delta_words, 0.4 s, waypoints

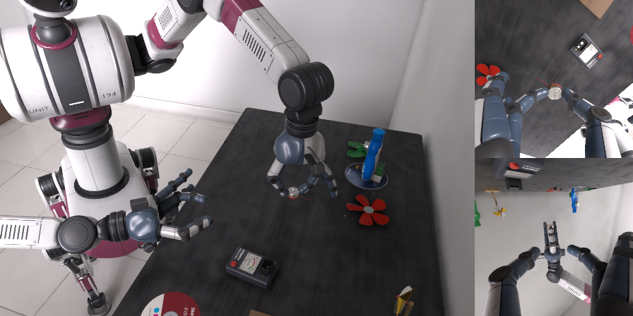R -81 533 523, 97 0 26, -26 0 97, 43, tips 0 -31 145, 23 100 131, 0 30 147, -23 100 131. L 112 511 561, 0 100 0, -99 0 -17, 19, tips 0 21 144, 23 -78 145, 0 -16 145, -23 -78 145. Camera 686, -1 61 79, 100 1 0

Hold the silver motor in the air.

R right 79 away 20 tipaway 0 open 1t500500500i500503497m500501500r500503497 L left 20 up 15 away 5 ccw 17 close 15t500490497i500500500m500515495r500500500
